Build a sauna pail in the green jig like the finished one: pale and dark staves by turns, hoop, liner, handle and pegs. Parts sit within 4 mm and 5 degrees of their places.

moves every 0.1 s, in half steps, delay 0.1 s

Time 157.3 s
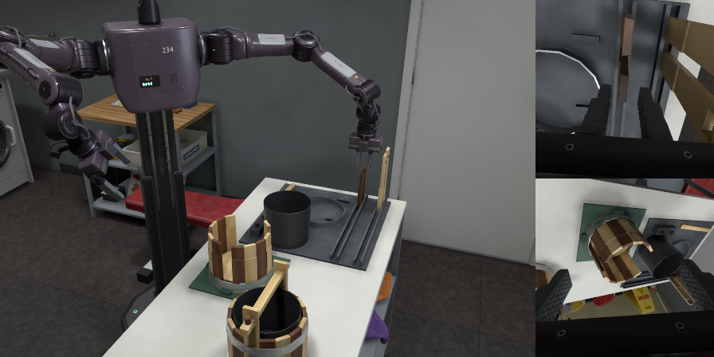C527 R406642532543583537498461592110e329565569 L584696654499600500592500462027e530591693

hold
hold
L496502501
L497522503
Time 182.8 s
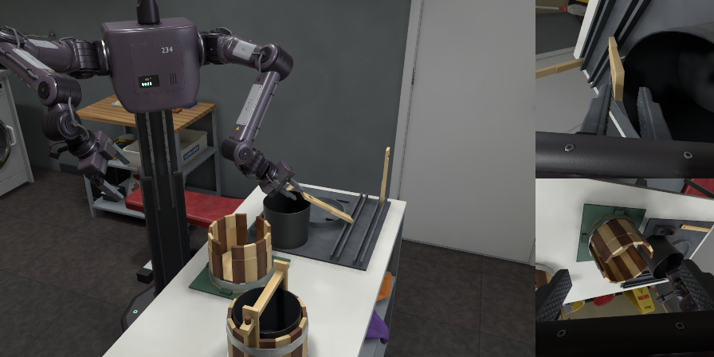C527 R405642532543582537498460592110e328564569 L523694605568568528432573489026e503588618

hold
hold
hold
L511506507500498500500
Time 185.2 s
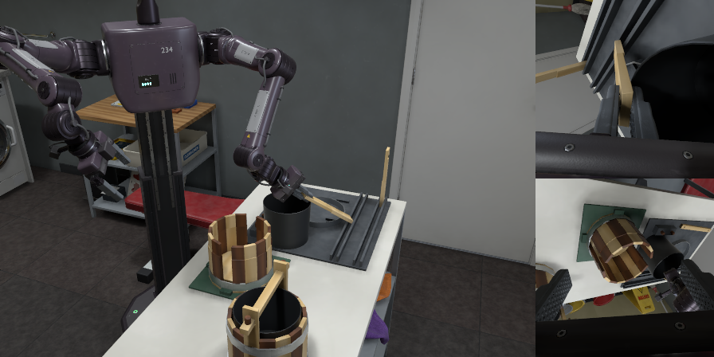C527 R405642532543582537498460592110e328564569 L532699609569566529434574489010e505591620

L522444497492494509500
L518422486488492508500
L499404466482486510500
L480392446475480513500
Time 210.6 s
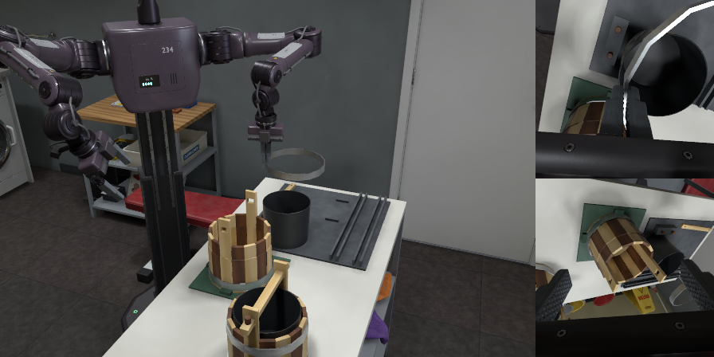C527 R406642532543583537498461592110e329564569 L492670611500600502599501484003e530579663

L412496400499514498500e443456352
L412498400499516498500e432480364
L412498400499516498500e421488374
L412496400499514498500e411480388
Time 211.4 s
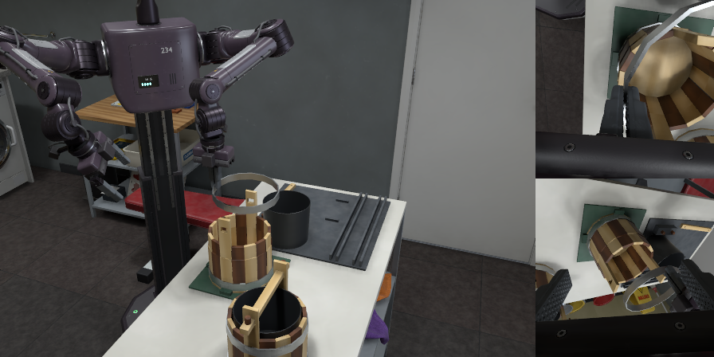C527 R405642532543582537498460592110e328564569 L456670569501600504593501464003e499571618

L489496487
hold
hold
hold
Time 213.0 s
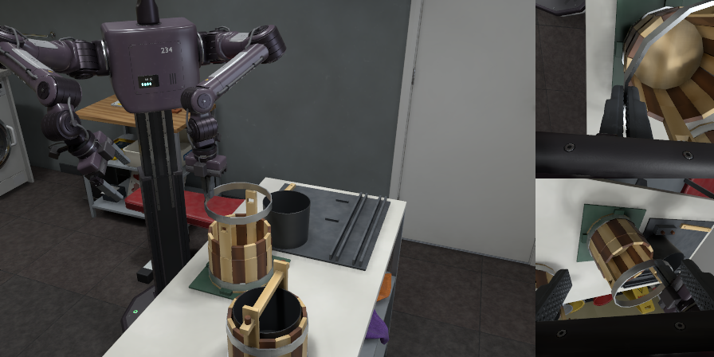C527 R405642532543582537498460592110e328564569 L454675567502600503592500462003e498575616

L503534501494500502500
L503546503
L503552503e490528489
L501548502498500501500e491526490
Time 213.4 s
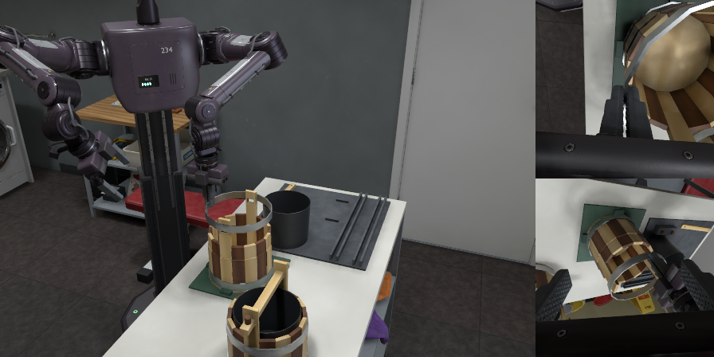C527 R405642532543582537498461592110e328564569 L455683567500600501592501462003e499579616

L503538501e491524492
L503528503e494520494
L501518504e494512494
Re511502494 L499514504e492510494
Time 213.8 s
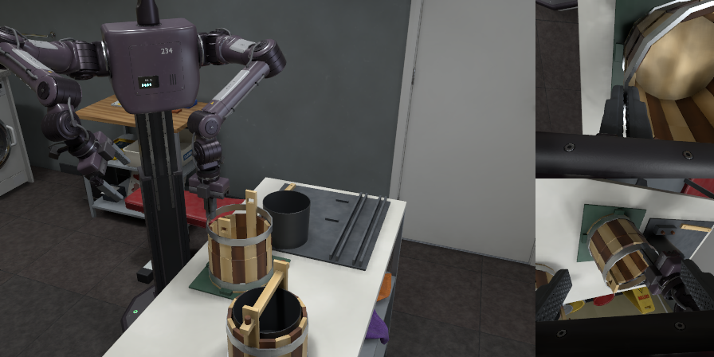C527 R405642532543582537498460592110e328564569 L455693567499600501592502462003e498585614

L499512503e494510494
L501508502e492508494
L501504504501500502500e495504497
L501500504502500506500
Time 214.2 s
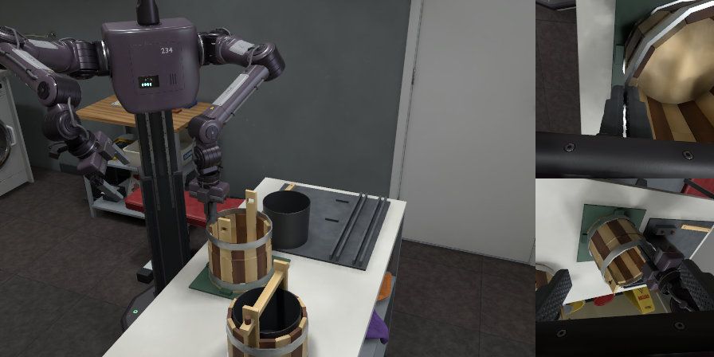C527 R405642532543582537498460592110e328564569 L454696567499600501592502462003e497586614

L503498503503500508500
L503496503503500509500
L503496501503498509500
L503496501503498508500
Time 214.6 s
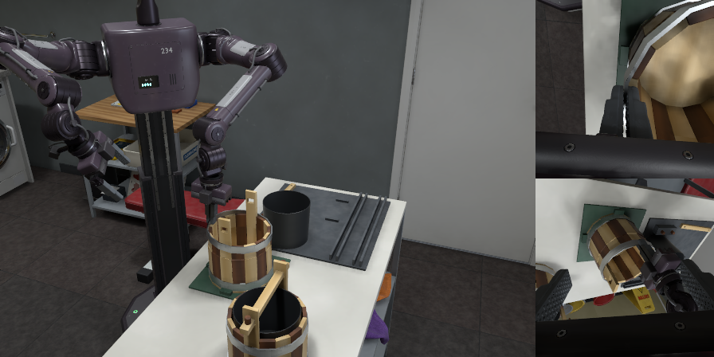C527 R405642532543582537498460592110e328564569 L455696567492600504592509462003e499587615

L501496504501500504500
hold
hold
hold
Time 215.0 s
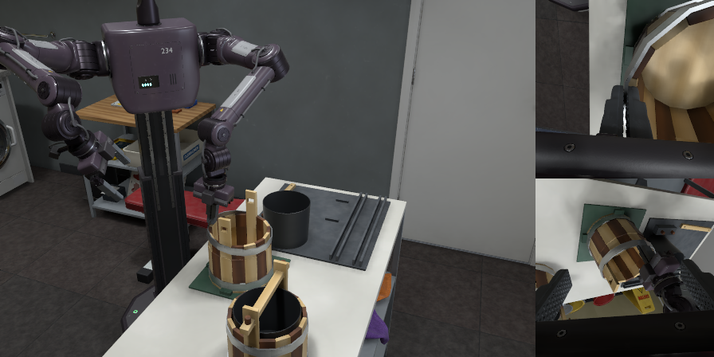C527 R405642532543582537498460592110e328564569 L455696567488599505592513462003e500588616

L503498503
L505498503
hold
L503496503
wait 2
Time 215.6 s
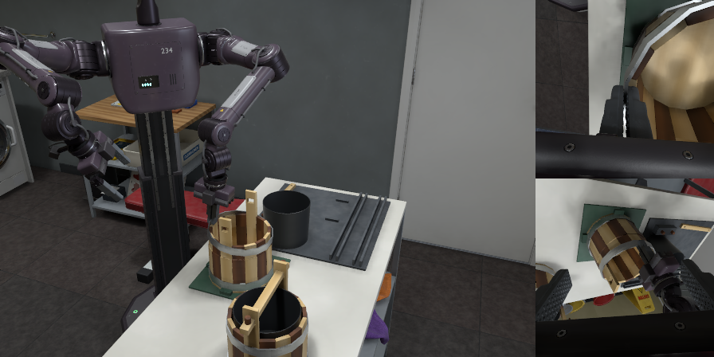C527 R405642532543582537498460592110e328564569 L455696567488599505592513462003e500588616

L501498504500500500511
hold
hold
hold
hold
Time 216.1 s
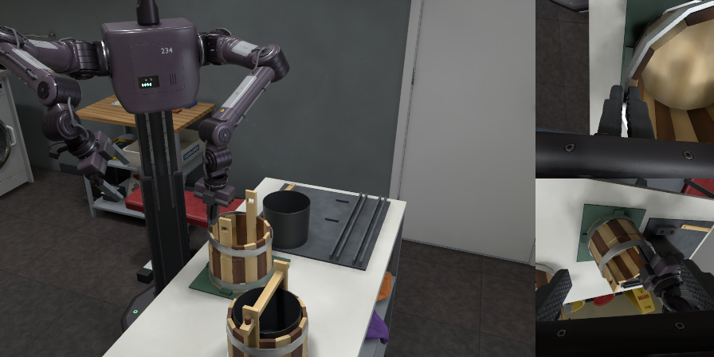C527 R405642532543582537498460592110e328564569 L455696567487599505592514462013e500588616

hold
L501490504
L501470504
L511442507
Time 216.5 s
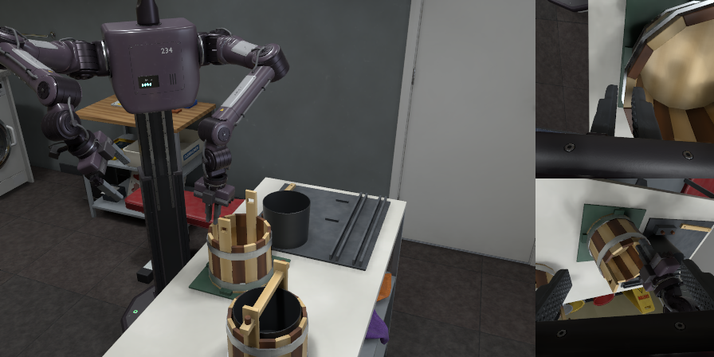C527 R405642532543582537498460592110e328564569 L455696567488599505592513462014e501587616

L531414517
L560404529499500498513e542438545
L590422542498500494500
L612448552498500494500
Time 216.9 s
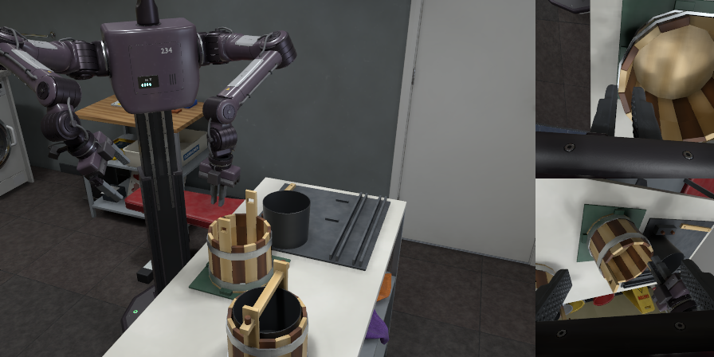C527 R405642532543582537498460592110e328564569 L465677571489599504592512462014e511574627

L621470555498500494500
L626484555498500494500e547484577
L624494558498500494500e540490577
L622502557498500494500e537512574
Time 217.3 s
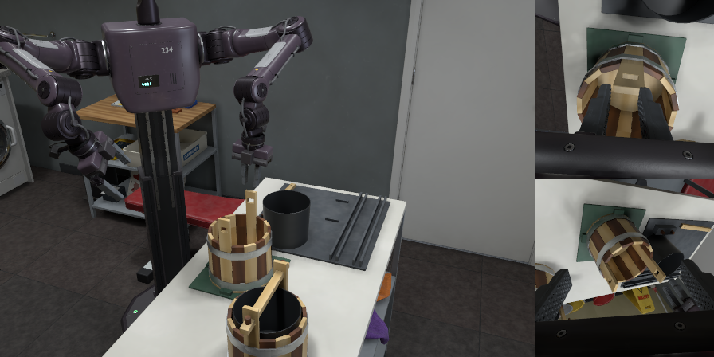C527 R406642532543582537498460592110e329564569 L488671581493600503592508462027e521571642

L621514555497500492500e535530573
L619530554497500492500e524526561
L611550550498500494500e518534549
L593566541498500494500e515550533
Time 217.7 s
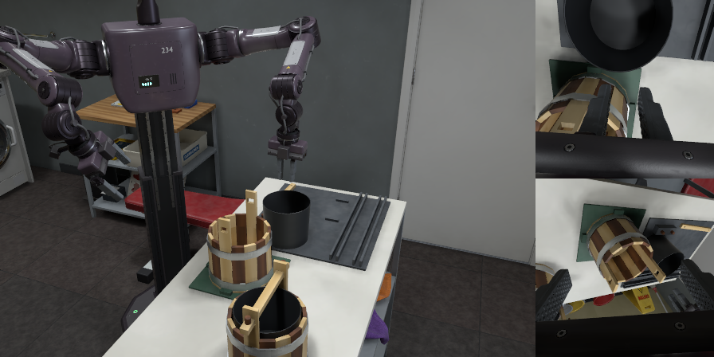C527 R406642532543582537498461592110e329564569 L518676594497600500592503462027e530577662

L563582530e507554508
L533578518499500496500
L511556507
L500530500
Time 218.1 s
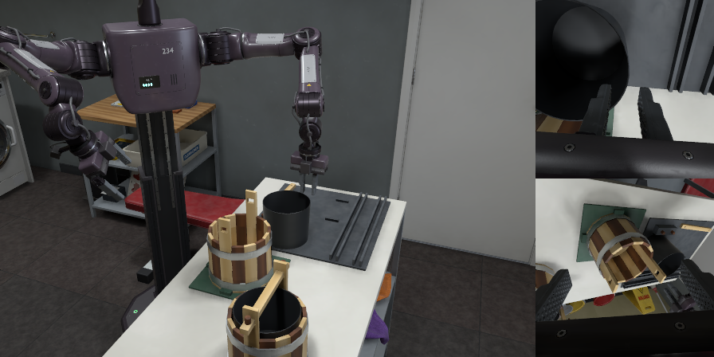C527 R406642532543583536498461592110e329565569 L531693600500600500593500462027e531586664

hold
hold
hold
hold
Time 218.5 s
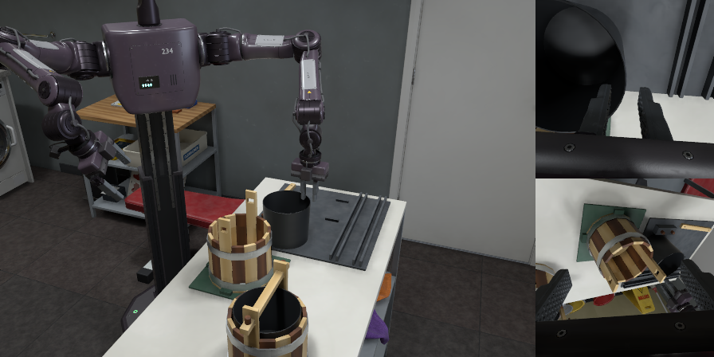C527 R406642532543583537498461592110e329565569 L531696599500600500593500462027e531587663

hold
hold
L494498500
hold
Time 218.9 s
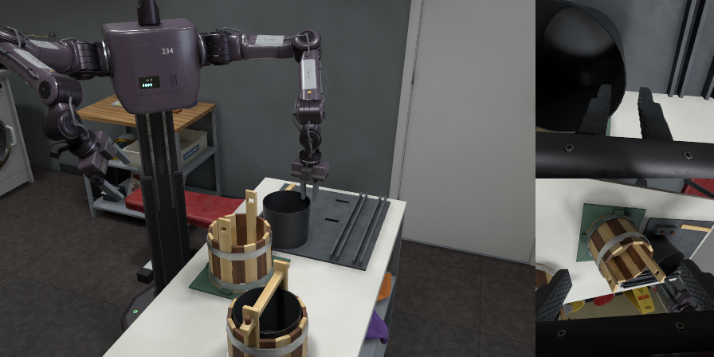C527 R406642532543583537498461592110e329565569 L531696599500600500593500462027e531587663

L496498501
hold
hold
L499518504
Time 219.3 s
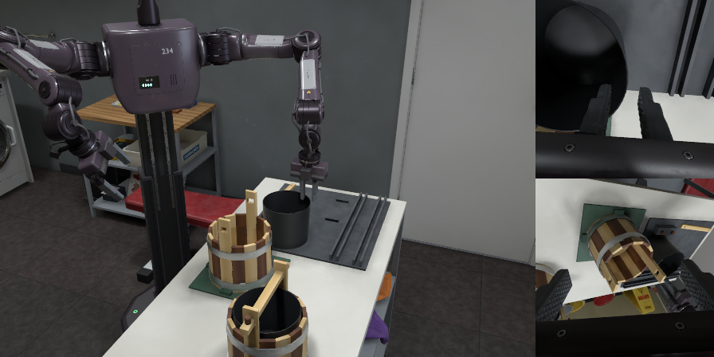C527 R406642532543583537498461592110e329565569 L530695599500600500593500462027e531587663

L500538506
L500542506
L501536502
L501520502
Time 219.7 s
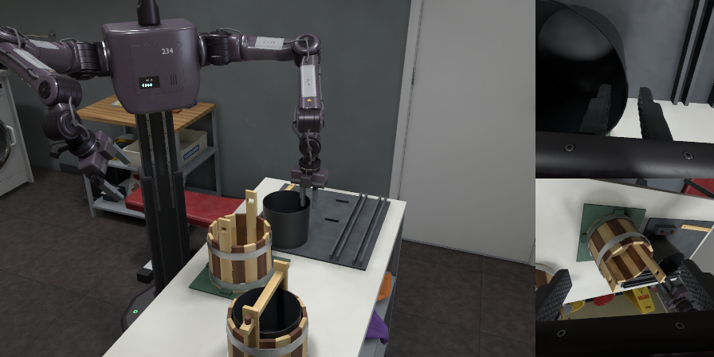C527 R406642532543583537498461592110e329565569 L531703600500600500593500462027e530589661

L499504503
hold
L497498503500500500473
L499498503
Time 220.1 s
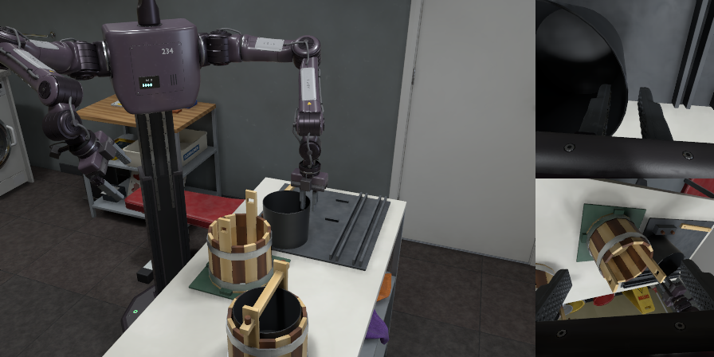C527 R406642532543583537498461592110e329565569 L531705600500600500593500462027e530591660

hold
hold
hold
hold
hold
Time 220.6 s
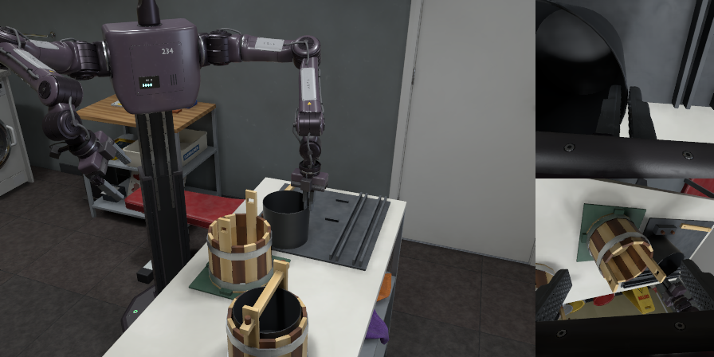C527 R406642532543583537498461592110e329565569 L531705600500600500593500462005e530591660

hold
hold
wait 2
L498480501
L498456501
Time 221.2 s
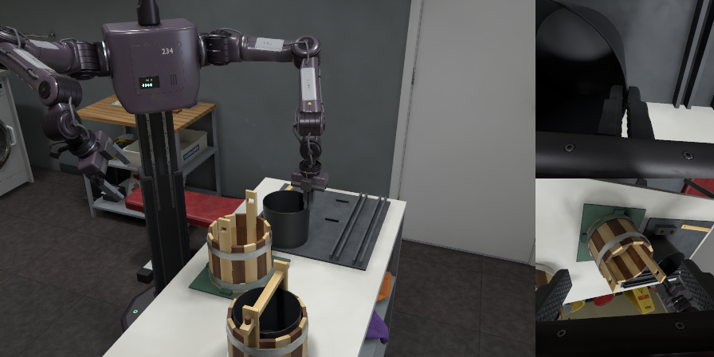C527 R406642532543583537498461592110e329565569 L531705600499600500593501462005e530591660

L491420492
L485390486
L481374481
L480372479
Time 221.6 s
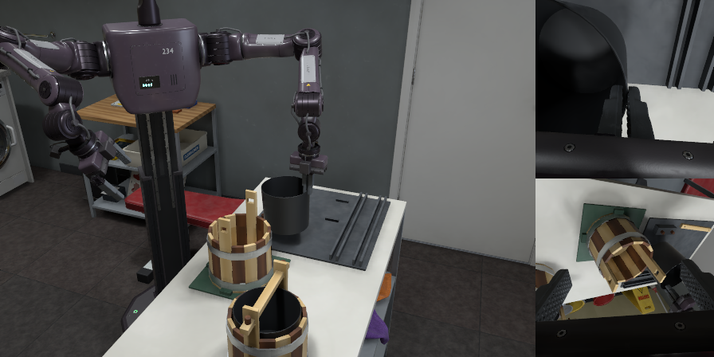C527 R406642532543583537498461592110e329565569 L529686598500600500592500462005e531585665

L480372477e492454484
L480374477e487434481
L477374476501500502500e479418473
L474376473e470416468
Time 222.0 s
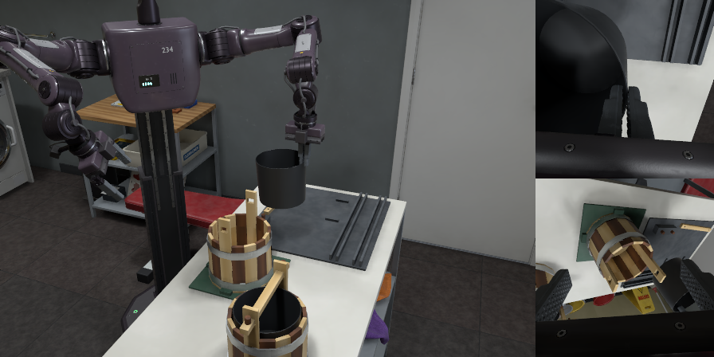C527 R406642532543583537498460592110e329564569 L525658592500600500592500462005e530575665

L465384459e460412454
L455398445501500502500e448416439
L440430425e441436418
L428466410501500502500e434460402
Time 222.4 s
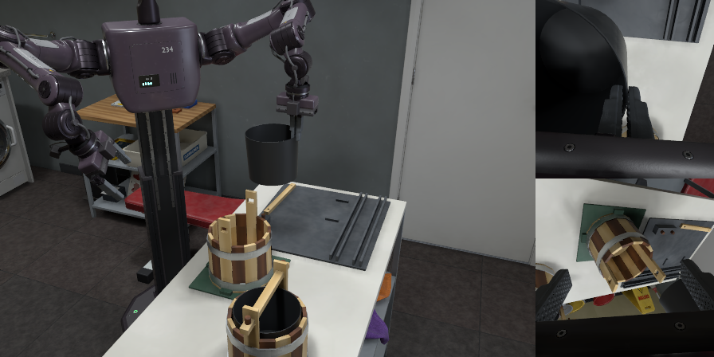C527 R406642532543583536498461592110e329564569 L515634579498600500593502462005e518553653

L423498401501500502500e433486392
L426518402501500502500e436510395
L435532416e442524406
L446534433499500503500e447530423
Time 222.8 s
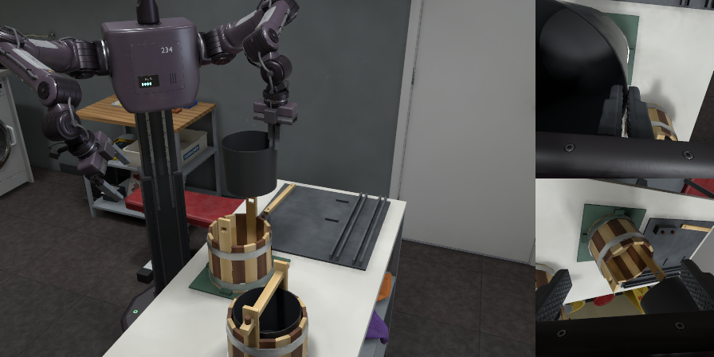C527 R405643532543582537498460592110e329564569 L499637558498600502593503462005e505552632

L463526459
L479516480499500503500
L492506494
hold
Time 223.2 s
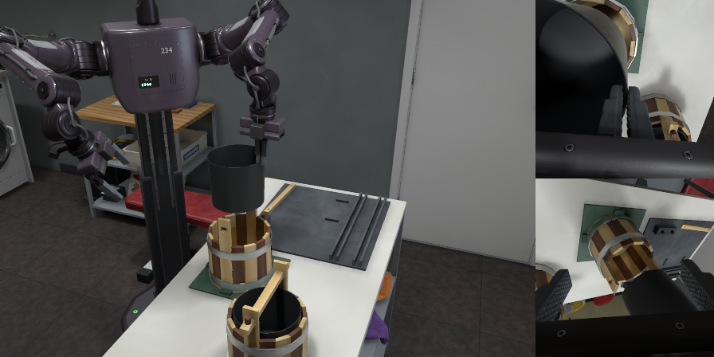C527 R405642532543582537498461592110e328564569 L493641551496600501593504462005e500556625

hold
hold
L501500504
hold
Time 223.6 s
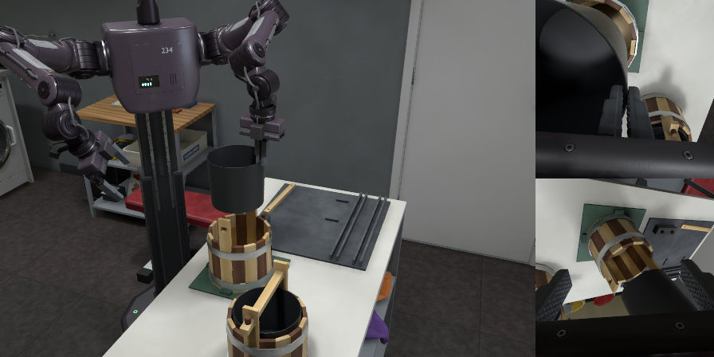C527 R405642532543582537498460592110e328564569 L494641551496600501593504462005e500556625

L502500506
L503500508
hold
hold
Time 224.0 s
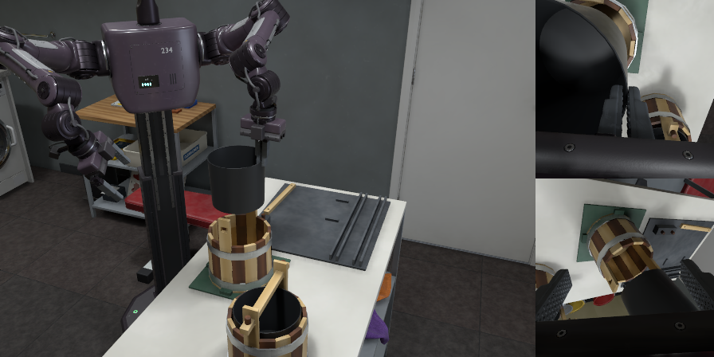C527 R405642532543582537498460592110e328564569 L494641551496600501593504462005e500556625

hold
L499512504500498500500
L498528507500496500500
L498544507
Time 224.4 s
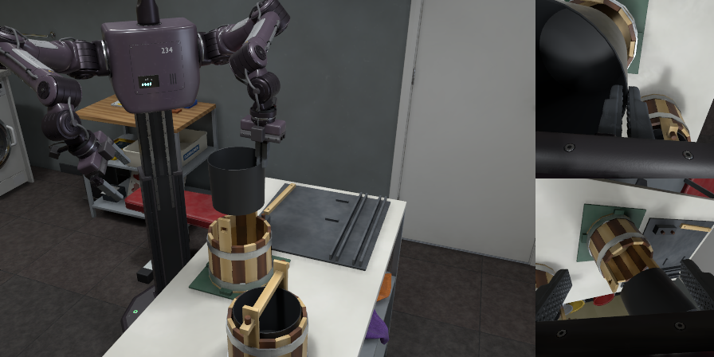C527 R405642532543582537498460592110e328564569 L494644551497600501593503464005e501558625

L499556504
L501572504
L501582504
L499574504
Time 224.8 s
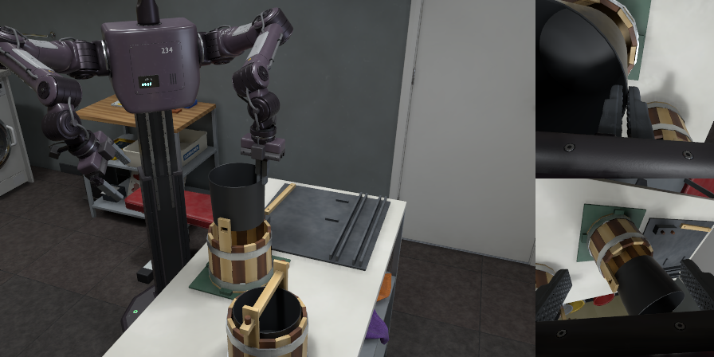C527 R405642532543582537498461592110e328564569 L494658551497600501593504464005e503563623

L499562504
L499564504
L500576506
L499588504e488570477
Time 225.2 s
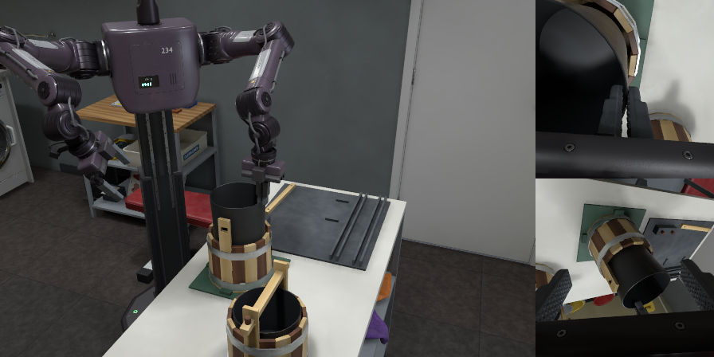C527 R405642532543582537498461592110e328564569 L494674551497600501593504464005e504572621

L499592503e487576479
L499580504e482564485
L499558504
L501534504
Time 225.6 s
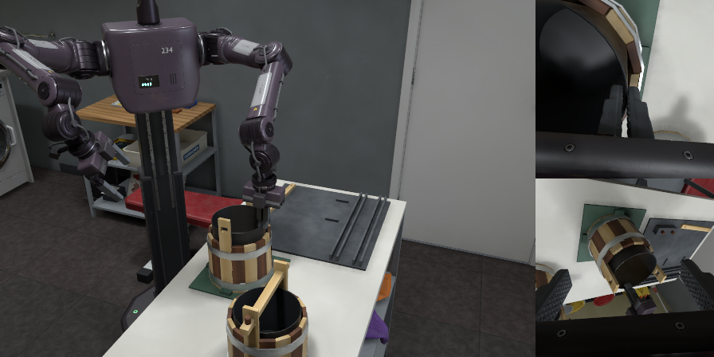C527 R405642532543582537498460592110e328564569 L494692551497600501593504464005e502586618

L500522506
L499510504
hold
hold
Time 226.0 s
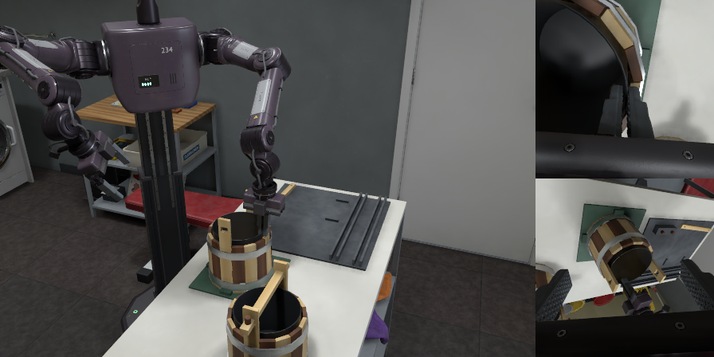C527 R405642532543582537498461592110e328564569 L494697551497600501593503464005e501590617

L499498504
L499498504500500500510
hold
hold
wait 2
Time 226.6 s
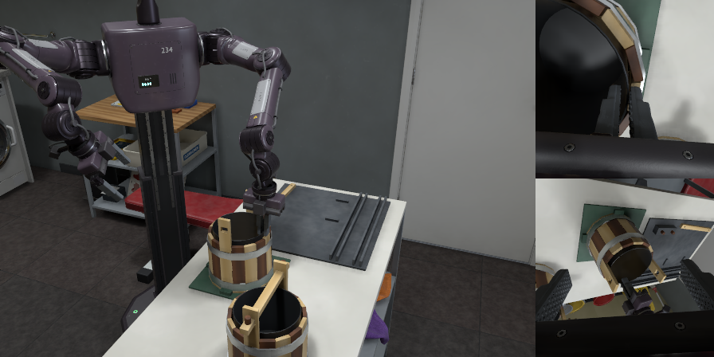C527 R405642532543582537498460592110e328564569 L494697551497600501593503464014e501590617

hold
L499496504
L499478504
L503460508500500500525
L513454534
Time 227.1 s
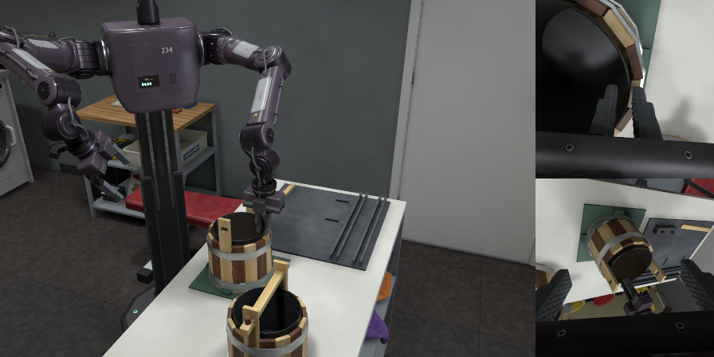C527 R405642532543582537498460592110e328564569 L494694551497600501593503464015e502589617

L528462567502500499500
L545480599502502499500
L555500621502502499500e566482579
L555516629502502499500e563496589
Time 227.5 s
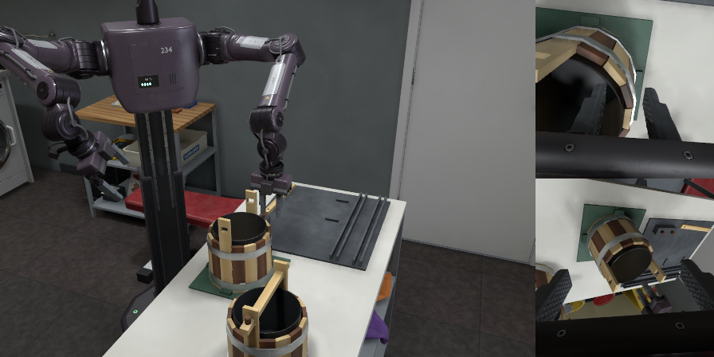C527 R405642532543582537498460592110e328564569 L501688567498600502593503463040e513582628

L553522628501504497500e557516597
L550526627503504497500e550524601
L546526626e539532605
Re509502497 L542526627504502499500e531534612
